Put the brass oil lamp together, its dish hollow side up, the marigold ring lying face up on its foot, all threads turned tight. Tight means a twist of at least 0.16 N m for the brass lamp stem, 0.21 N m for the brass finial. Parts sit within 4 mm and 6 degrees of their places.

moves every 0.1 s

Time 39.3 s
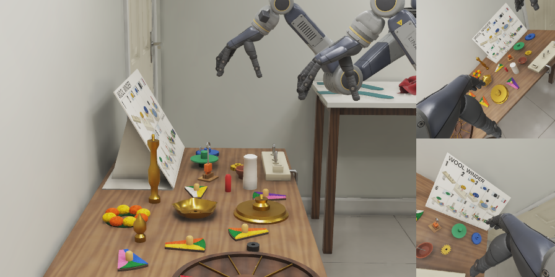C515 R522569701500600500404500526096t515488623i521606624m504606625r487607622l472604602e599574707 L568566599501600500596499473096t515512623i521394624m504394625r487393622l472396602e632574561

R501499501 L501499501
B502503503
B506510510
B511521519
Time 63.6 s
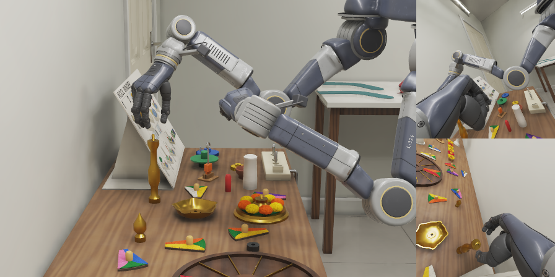C515 R467586620500600500435500424047t515516624i523577626m506577625r490540566l479539560e540583643 L521584604504570571531567432000t521456581i517453624m506456574r490460566l478461560e588606532

L496517492488502504500e492486474
L497518489488501503500e494485475
L497519487488501503500e496485477
L498520486489501502500e498486479
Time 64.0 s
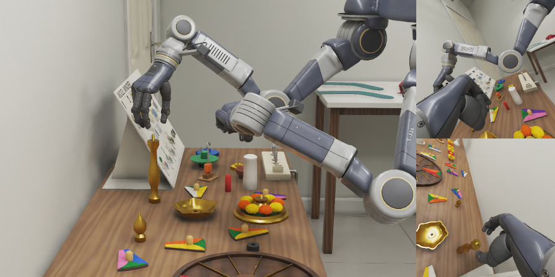C515 R467586620500600500435500424047t515516624i523577626m506577625r490540566l479539560e540583643 L519593598502582557526555421000t521456581i517453624m506456574r490460566l478461560e585600521

L499520486490501501500e499486480
L499519485491500501500e500487481
L500518485491500501500e500488483
L501516485492500500500e500489486
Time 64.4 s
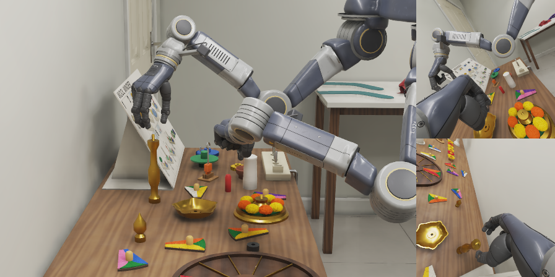C515 R467587620500600500435500424047t515516624i523577626m506577625r490540566l479539560e540583643 L518602591501589545525543413000t521456581i517453624m506456574r490460566l478461560e586595513

L501514486493500500500e500489488
L501513488494500500500e500491490
L501511490495500499500e500492492
L501508492496500499500e500494494
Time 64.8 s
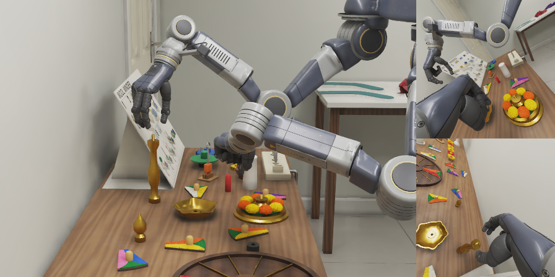C515 R467586620500600500435500424047t515516624i523577626m506577625r490540566l479539560e540583643 L518608585501593537525535410000t521456581i517453624m506456574r490460566l478461560e587591508

L502505494497500500500e500495495
L502503497
L501501499
hold
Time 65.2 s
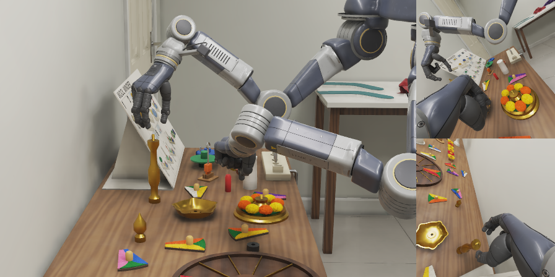C515 R467587620500600500435500424047t515516624i523577626m506577625r490540566l479539560e540583643 L518610583502594534525533409000t521456581i517453624m506456574r490460566l478461560e587590507

hold
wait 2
L502499501
hold
L502499501
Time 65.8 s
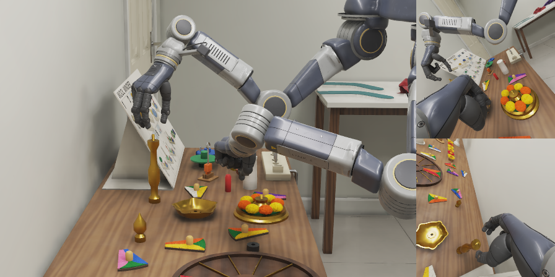C515 R467586620500600500435500424047t515516624i523577626m506577625r490540566l479539560e540583643 L518610583502594534525533409000t521456581i517453624m506456574r490460566l478461560e587590507

hold
hold
R500503501 L503503503
R498508502 L507508507
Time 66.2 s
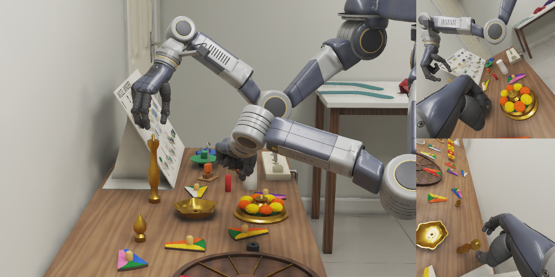C515 R466588620500600500435500424047t515516624i523577626m506577625r490540566l479539560e540583643 L519611584502594534525533409000t521456581i517453624m506456574r490460566l478461560e588590507

R498513503 L511515513
R499517503 L514521517
R499519502 L513521514
R500518501 L509520509499500500500e506507505
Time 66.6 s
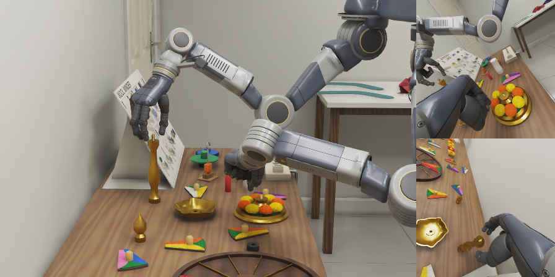C515 R465595621500600500435500424046t515516624i523577626m506577625r490540566l479539560e542586644 L524620590501594534525533409000t521456581i517453624m506456574r490460566l478461560e592596511

R501514500 L506518506e503504503
R501510500 L503516503
R501504500 L501513501
L501510500
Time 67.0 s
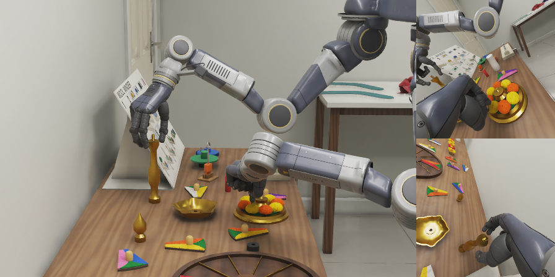C515 R465599621500600500435500424047t515516624i523577626m506577625r490540566l479539560e544588644 L525626591502594534525532409000t521456581i517453624m506456574r490460566l478461560e594598512

L502506500
hold
hold
hold
L500501501
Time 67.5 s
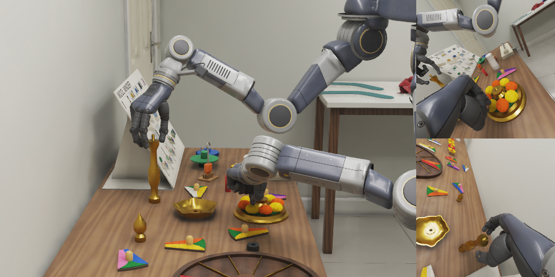C515 R465599621500600500435500424047t515516624i523577626m506577625r490540566l479539560e544589644 L525628591502594534525532409000t521456581i517453624m506456574r490460566l478461560e595598513

L501503501
L501504500
L501504500
Li500498501
hold
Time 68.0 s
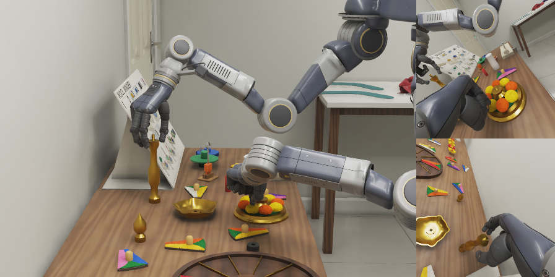C515 R465599621500600500435500424047t515516624i523577626m506577625r490540566l479539560e544588644 L525628591501594534525533409000t521456581i517453624m506456574r490460566l478461560e595599513

hold
Rt500505500i500495500m500495500 L501505501499501500500
L501507501
Rt500505500i500494500m500495500 L501508501
Rt500504500i500494500m500495500
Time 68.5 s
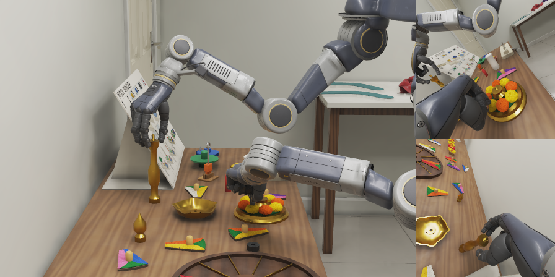C515 R466599621500600500435500424037t515521624i523573626m506573625r490540566l479539560e544588644 L525628591501594534524533409000t521456581i518453624m506456574r490460566l478461560e595599513

Rt500504500i500494500m500495500 Li499499500
Rt500504500i500494500m500495500
Rt500505500i500494500m500495500
Rt500505500i500500499m500495500
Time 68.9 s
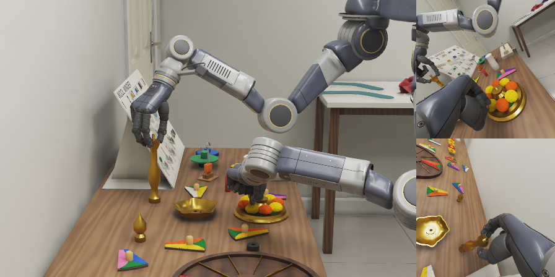C515 R466599621500600500435500424027t515525625i524566626m506567625r490540566l479539560e544588644 L525628591501594535524533409000t521456581i517451625m506456574r490460566l478461560e595599513

Rt500500499m500495500 Li500501500
Rt500501500i500498500m500499500
Rt501510498i499492499m500496498r500500499l500500499 Li500503499
Rt501519496i499489498m500493497r500500497l500500497 L501508500i500501499
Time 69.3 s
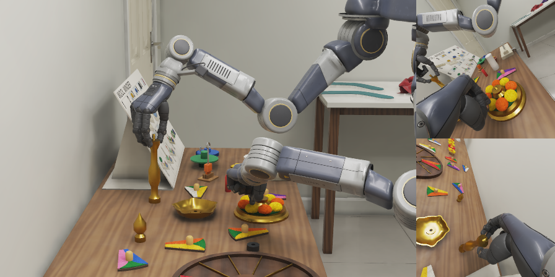C515 R465599621500600500435500424025t515525625i524566626m506565626r490540566l479539560e544588644 L525628591502594535524533409000t521456581i517450625m506456574r490460566l478461560e595599513

Rt501517496i499491498 L501509500i500502499
Rt501518495i499490497m500493497r500500497
Rm500492497r500500497l501500497 L500509499i499499501
Rt502518495i498489497
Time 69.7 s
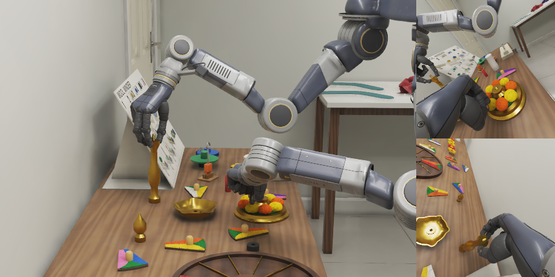C515 R466599621500600500435500424023t515527624i524565626m506564625r490540562l479539556e544588644 L525628591502594535524534409000t521456581i517449625m506456574r490460566l478461560e595599513

Rr500500497
Rt503519494r500500497l500500498 Li500502499
Rm499491496l500500498
Rt503520494i498488496r500501497l500501498 Li501506498
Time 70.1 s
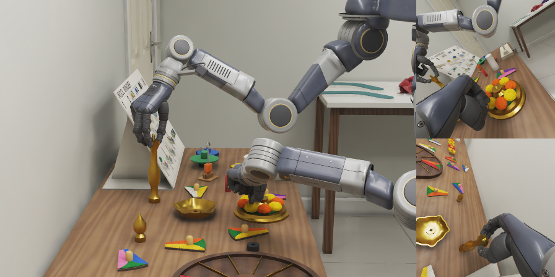C515 R466599621500600500435500424023t515527624i524565626m506564625r491540559l479539554e544588644 L525628591501594535524534409000t521456581i516446626m506456574r490460566l478461560e595599513

Rl500501498 Li501508498
Rt503521493 Li501509497
R500495500500499500500i498487496r499501499l500501499
R501489500500497500500t503522493 Li501509497
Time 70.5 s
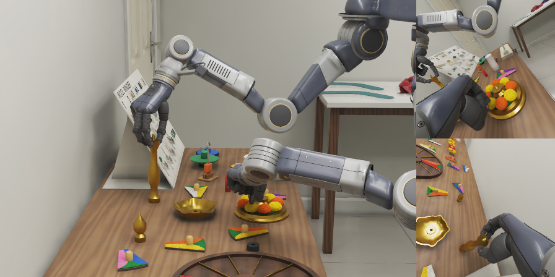C515 R466599621500600500436500423022t515527624i524565626m506564625r490541557l479540552e544588644 L525628591502594535524534409000t521456581i516447626m506456574r490460566l478461560e595599513

R503479500500493500500t503524492i498486495m500490496r499501499l500501499 Li501509497
R507471498500490500500r500502499 Li502511496
R518470495500487500500 L500509498i502511496
R530474491500485500500 Li502512495
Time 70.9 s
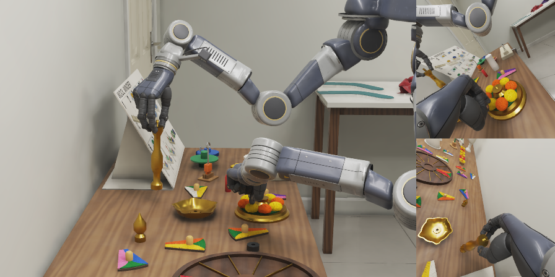C515 R469588620500600500447500415022t515527624i524565625m506564625r490542556l478541551e540583644 L525628592502594535524534409000t521456581i517449625m506456574r490460566l478461560e595599513

R540480489500484500500e505503491 Li502513495
R546484487500484500500e508507491 Li502513495
R544486488499484500500e504510514 Li503516493
R541487488500485500500e498509538 Li503514494
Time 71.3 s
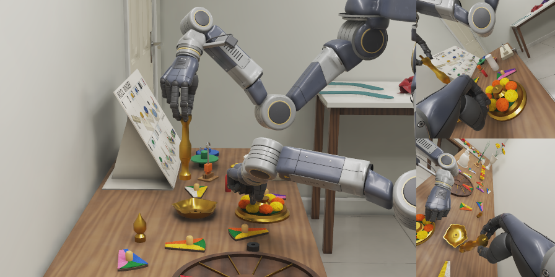C515 R488581615499600500469499405022t515527624i524565625m506564625r490543556l478541551e542586644 L525628592502594535524534409000t521456581i517452624m506456574r490460566l478461560e595599513

R542490489500486499500e496505544
R546492487500485498500e498502537 Li502511494
R549493484500484498500e499501526 Li502510495
R549494481499483498500e500501516 L500510496
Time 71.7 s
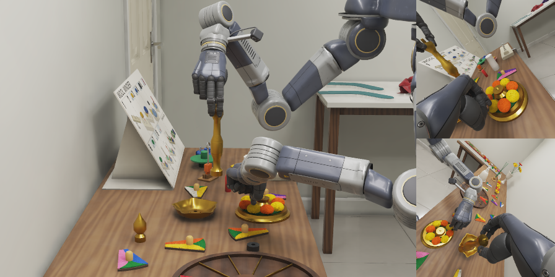C515 R507577610499600501492501400022t515527624i524565625m506564625r490543556l478541551e542588660 L525628592501594535524534409000t521456581i519457623m506456574r490460566l478461560e595599513

R548496481499483499500e500500512 Li501509495
R547498481500484499500e499498512 Li502511495
R541502483500485499500e498497513 L500509497
R529508488499487499500e500500512
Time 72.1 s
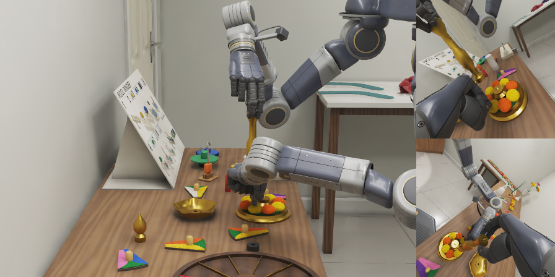C515 R527577602499600501517501401022t515527624i524565625m506564625r490543556l478541551e541587665 L525628592502594535524533409000t521456580i519460621m506456574r490460566l478461560e595599513

R517512493499490499500e503503511
R507513496500494499500e503503510 Lt500499500i502507496
R502510499500496499500e503502507 Li501506496
R500504500e502502504 Li501505497
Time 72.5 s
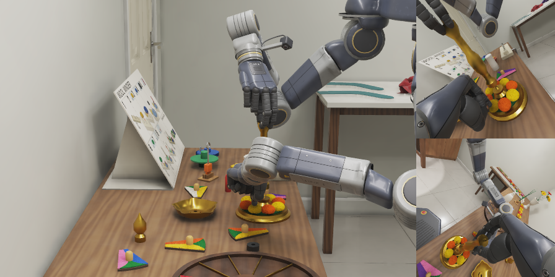C515 R531583600500600500528500404022t515527624i524565625m506564625r490543556l478541551e543588669 L525628592502594535524533409000t521456580i519460621m506456574r490460566l478461560e595599513

Li501504498
Li500502499
Li499499500
Li499501500
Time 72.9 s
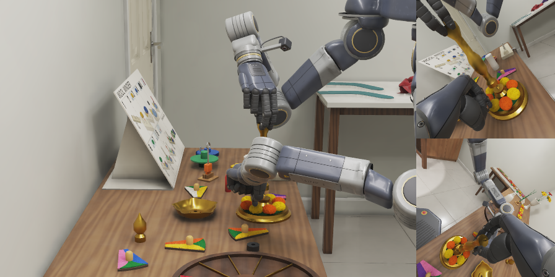C515 R531583600500600500528500404022t515527624i524565625m506564625r490543556l478541551e543588669 L525628591502594534524533409000t521456580i519463620m506456574r490460566l478461560e595598513

hold
Li498496502
L502503502i499499500
L503504502i499498501
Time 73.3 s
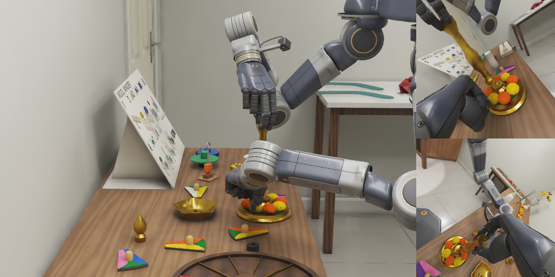C515 R531583599500600500528500404022t515527624i524565625m506564625r490543556l478541551e543588669 L525630590502594533525532408000t521458581i519460622m506456574r490460566l478461560e595599513

L503505503i499497501
L503505504
L502505504i498496501
L503505504i498495502
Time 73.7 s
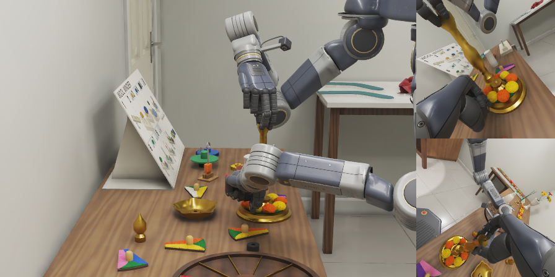C515 R531583599500600500528500404022t515527624i524565625m506564625r490543556l478541551e543588669 L525632590501594533525532408000t521458581i519460622m506456574r490460566l478461560e596599514

Li498494502
Li498493502
Rt504524492i497485495m500491497 Li497492503
hold
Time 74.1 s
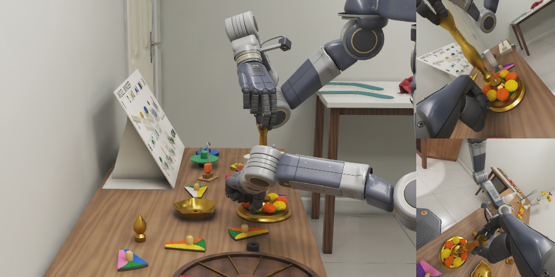C515 R531583599500600500528500404022t515527624i524565625m506564625r490543556l478541551e543588669 L525632590502594533525532408000t521457581i518458622m506456574r490460566l478461560e596600514

Li497492502
Li497491503
R501499501 Li497490503
hold
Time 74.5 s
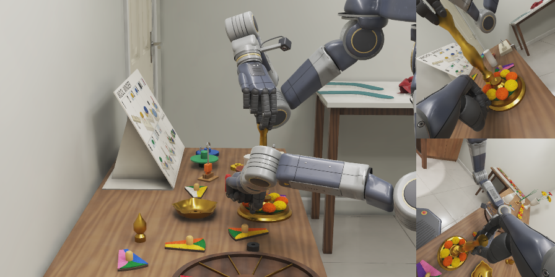C515 R531583599500600500528500404022t516527624i523565625m506563625r490543556l478541551e543588669 L525633590502594533524532408000t521456581i518455624m506456574r490460566l478461560e596600514

Li497490503
Li497490503
hold
Li497490502
